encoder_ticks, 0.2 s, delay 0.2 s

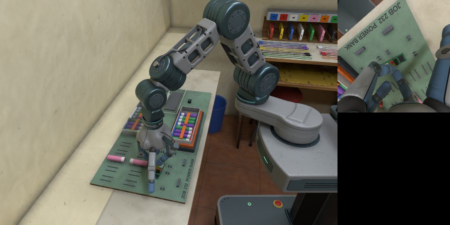R joints 36 -65 27 106 0 47 32, 533 87 48, 0 0 -100, 100 -5 0, 0, tips 0 -8 157, 126 0 136, 0 9 157, -20 0 125. Torso joints 562. Base. Camera 458 687 686, 4 -81 -59, -100 -2 -3
2459,1312,2356,3255,2046,2578,2407,0,0,-8,157,126,0,136,0,9,157,-20,0,125,562,0,0,2048

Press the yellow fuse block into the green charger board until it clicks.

2485,1280,2366,3231,2047,2594,1938,0,0,-8,156,126,0,136,0,7,156,-20,0,125,562,0,0,2048
